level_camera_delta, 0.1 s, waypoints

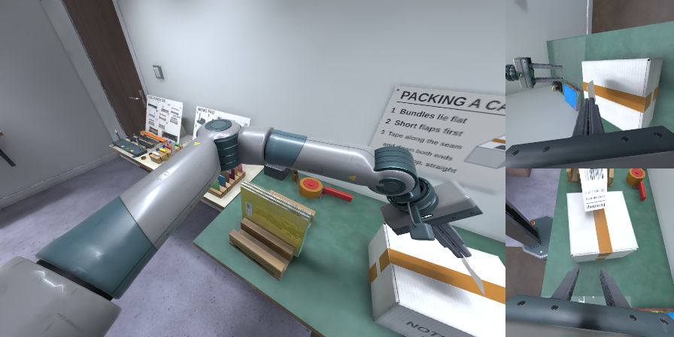R 667 409 47, -33 91 27, 63 0 78, 50. L 435 361 200, 73 65 -21, -62 76 18, 0. Base. Camera 636, 0 59 81, 100 0 0

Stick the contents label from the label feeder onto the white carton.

R500500500 L531497442500515500499 B501500500
